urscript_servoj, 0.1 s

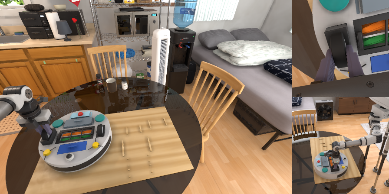R joints -61 99 99 74 79 84 0, 804 256 129, 1 0 -100, -20 -98 0, 21. Torso joints 590. Base. Camera 250 -32 655, 73 -30 -61, -37 -93 0
servoj([-1.0649, 1.7297, 1.7238, 1.2914, 1.3770, 1.4607, -0.0045])
rq_move(206)
set_torso([0.590])
set_base([0.000, 0.000, 0.0000])

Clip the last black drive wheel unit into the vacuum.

servoj([-1.0644, 1.7153, 1.7343, 1.2937, 1.3885, 1.4455, -0.0066])
rq_move(255)
set_base([0.000, 0.000, 0.0001])
